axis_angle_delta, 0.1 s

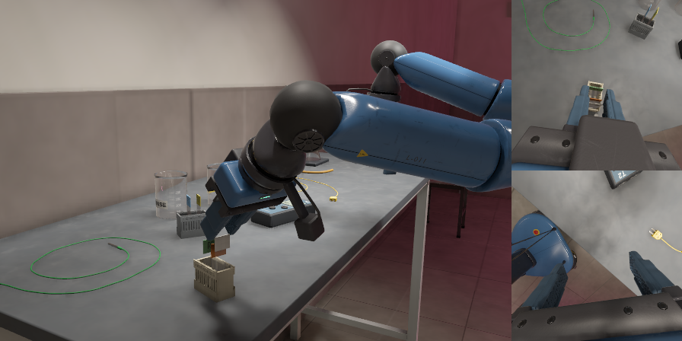R 498 11 121, 7 4 -100, 97 -23 6, 94. L 379 498 106, 71 1 -71, 2 -100 1, 25. Base. Camera -133 842 302, 77 -61 -19, -62 -78 0

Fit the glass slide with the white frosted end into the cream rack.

left position: 0.0 -0.1 -0.6; gripper: 2.2
base: 0.0 0.0 0.0
